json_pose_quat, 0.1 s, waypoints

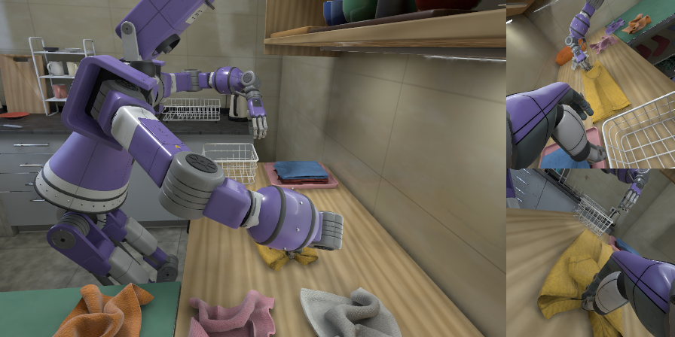R 480 -285 18, -1 23 -97, -4 97 23, 0, tips 14 37 125, 21 47 125, 4 48 126, -13 47 122. L 448 222 203, 0 0 -100, -15 99 0, 57, tips 15 -11 125, 21 -82 125, 4 -83 125, -12 -83 122. Base. Camera 268 -909 528, 15 91 -38, 99 -15 4
{"right": {"position": [0.480, -0.285, 0.018], "rotation": [0.003, 0.022, -0.993, -0.115], "gripper": 0.000, "thumb": [0.014, 0.037, 0.125], "index": [0.021, 0.047, 0.125], "middle": [0.004, 0.048, 0.126], "ring": [-0.013, 0.047, 0.122]}, "left": {"position": [0.448, 0.222, 0.203], "rotation": [0.002, -0.075, 0.997, -0.002], "gripper": 0.057, "thumb": [0.015, -0.011, 0.125], "index": [0.021, -0.082, 0.125], "middle": [0.004, -0.083, 0.125], "ring": [-0.012, -0.083, 0.122]}, "base": [0.000, 0.000, 0.000]}

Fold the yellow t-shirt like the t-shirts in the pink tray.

{"right": {"position": [0.479, -0.284, 0.015], "rotation": [0.004, 0.022, -0.993, -0.116], "thumb": [0.018, 0.061, 0.116], "index": [0.019, 0.035, 0.119], "middle": [0.005, 0.041, 0.122]}, "left": {"position": [0.448, 0.221, 0.204], "rotation": [0.001, -0.077, 0.997, -0.002], "gripper": 0.056, "index": [0.021, -0.083, 0.125], "ring": [-0.012, -0.083, 0.121]}}
